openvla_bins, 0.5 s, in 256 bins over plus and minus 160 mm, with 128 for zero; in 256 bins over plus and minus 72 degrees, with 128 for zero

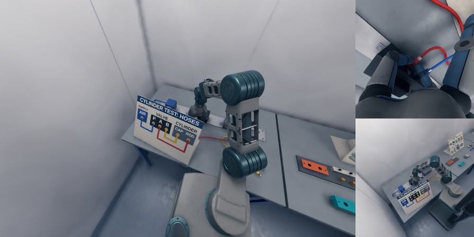R 140 2 868, 2 56 83, -93 -29 22, 7, tips 0 -14 155, 126 0 136, 0 12 154, -126 0 136. Base. Camera 1544, 0 -60 -80

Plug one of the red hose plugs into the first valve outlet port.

130 123 131 128 128 128 1 128 128 128 128 128 128 128 128 128 128 128 128 128 128 128
